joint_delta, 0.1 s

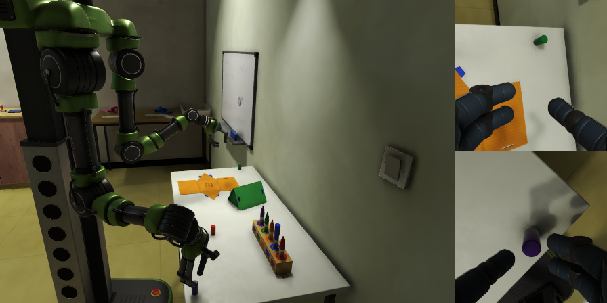R joints 32 -6 108 40 -99 98, 404 -343 826, 0 0 -100, -54 -84 0, 29, tips 0 -23 145, 12 22 147, -12 23 147. L joints 36 -10 126 23 -52 137, 478 470 980, 41 35 -84, 90 -2 43, 29, tips 0 24 145, 12 -22 146, -12 -22 146. Torso joints 654. Base. Camera 469 -1006 1458, 3 94 -34, 100 -2 3

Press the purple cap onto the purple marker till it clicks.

R499496470497527479501t500500500i500500500m500501500 L500500500500500500501t500500501i500500500m500500500 B500500500
